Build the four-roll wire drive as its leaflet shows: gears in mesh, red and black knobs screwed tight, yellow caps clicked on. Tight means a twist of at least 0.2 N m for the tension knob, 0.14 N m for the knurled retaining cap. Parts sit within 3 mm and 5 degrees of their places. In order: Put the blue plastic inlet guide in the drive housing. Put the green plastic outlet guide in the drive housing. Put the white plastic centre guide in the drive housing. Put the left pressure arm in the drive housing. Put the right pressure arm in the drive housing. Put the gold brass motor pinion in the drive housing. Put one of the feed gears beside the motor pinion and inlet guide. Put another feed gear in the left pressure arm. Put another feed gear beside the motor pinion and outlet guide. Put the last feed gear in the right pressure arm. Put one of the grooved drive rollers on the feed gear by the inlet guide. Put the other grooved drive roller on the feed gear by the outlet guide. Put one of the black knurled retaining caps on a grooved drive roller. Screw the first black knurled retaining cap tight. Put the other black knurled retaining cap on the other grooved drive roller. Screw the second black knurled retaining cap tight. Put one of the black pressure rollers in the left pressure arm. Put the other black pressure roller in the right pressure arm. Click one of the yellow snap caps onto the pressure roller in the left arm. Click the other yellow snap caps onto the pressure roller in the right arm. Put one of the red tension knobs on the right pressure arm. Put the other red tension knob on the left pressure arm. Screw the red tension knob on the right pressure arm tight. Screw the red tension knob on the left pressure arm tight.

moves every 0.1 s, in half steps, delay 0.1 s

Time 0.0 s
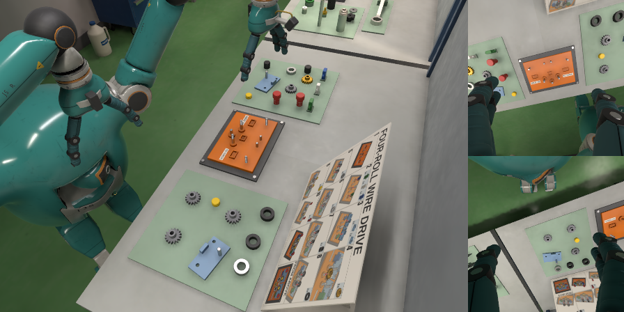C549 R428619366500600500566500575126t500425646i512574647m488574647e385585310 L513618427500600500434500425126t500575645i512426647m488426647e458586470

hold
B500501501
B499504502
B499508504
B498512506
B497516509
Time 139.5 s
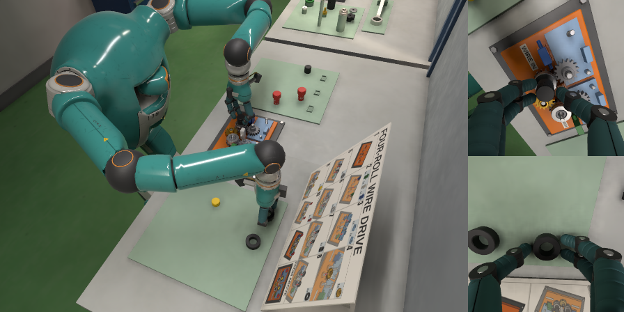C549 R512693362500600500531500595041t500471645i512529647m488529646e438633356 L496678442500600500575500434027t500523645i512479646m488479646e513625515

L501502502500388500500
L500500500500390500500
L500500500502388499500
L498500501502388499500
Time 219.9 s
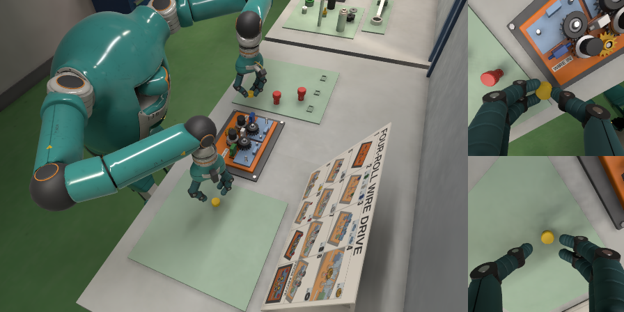C549 R476683373500600500587500550037t500472645i512527646m488526646e409624340 L503671458499600500410500457012t500514644i512484646m488486646e514623528

L504512396499504498500
L503524429
L503534466497502499500
L502526490
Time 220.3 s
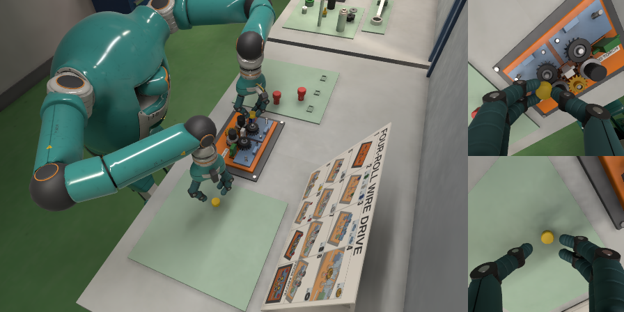C549 R476683373500600500587500550037t500472645i512527646m488526646e409624340 L504675439500600501409500459012t500514644i512484646m488486646e513626512

Lt500476488i500522490
hold
hold
R502522499t500504500i500496500m500495500 L499506498
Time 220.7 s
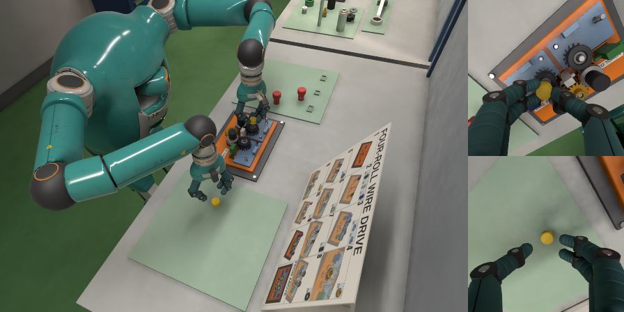C549 R476683373500600500587500550037t500472645i512527646m488526646e409624340 L504677438500600500409500460012t500514644i512484646m488486646e513627512

R502544499 L499510498
R502550499t500504500i500496500 L499514498
R502542499t500503500 L499514498
R500524500t500510497i500492498m500492498 L500516500
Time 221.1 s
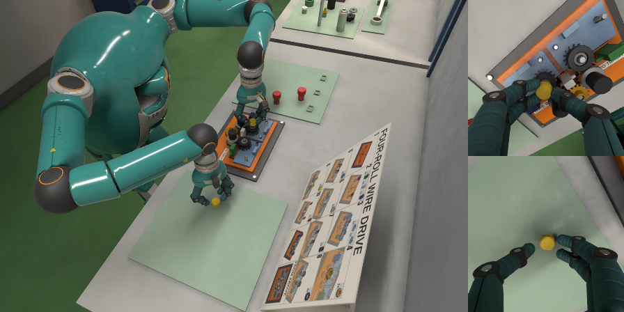C549 R477692373500600500587500550028t500477645i512523646m488521646e410629340 L504679438500600500409500460012t500514644i512484646m488486646e513628512

Rt500503500i500498500m500497500 L500516500
Rt500507498i500494499m500494499 L500518500
Rt500495502i500502501m500504501 L500516500
L500516500
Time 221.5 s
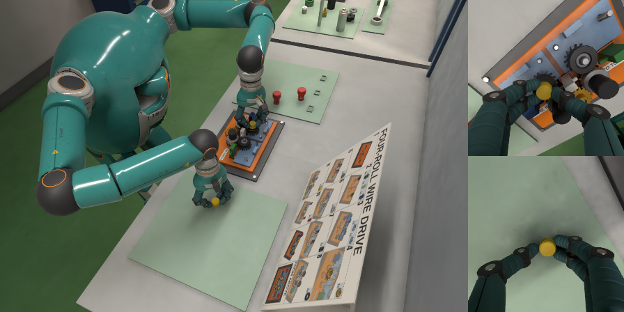C549 R476694373500600500587500550019t500482644i512518646m488517646e410629340 L504682438500600500409500460012t500514644i512485646m488486646e513629512

Ri500503501 L500512500
L500506500
R502502499 L500498500
Rt500497501
